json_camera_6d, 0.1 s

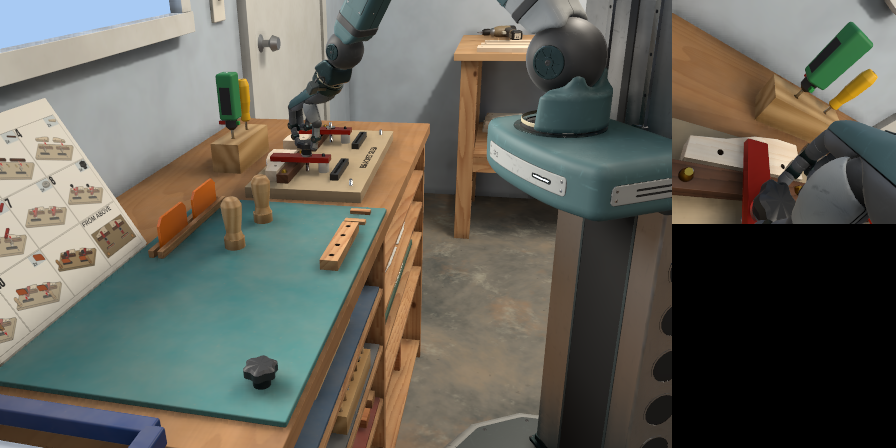R -67 -181 1436, 3 92 39, -70 -26 66, 24, tips 16 20 124, 14 75 126, 7 44 70. Base. Camera 1284, -3 -92 -39
{"arm": {"position": [-0.067, -0.181, 1.436], "rotation": [-0.712, 0.294, -0.638, -0.702, -0.259, 0.664], "gripper": 0.024, "thumb": [0.016, 0.020, 0.124], "index": [0.014, 0.075, 0.126], "middle": [0.007, 0.044, 0.070]}, "base": [0.000, 0.000, 0.000]}

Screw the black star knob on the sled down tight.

{"arm": {"position": [-0.066, -0.181, 1.437], "rotation": [-0.714, 0.292, -0.636, -0.700, -0.259, 0.666], "gripper": 0.022, "thumb": [0.000, 0.023, 0.124], "index": [0.029, 0.072, 0.126], "middle": [0.007, 0.044, 0.070]}, "base": [0.000, 0.000, 0.000]}
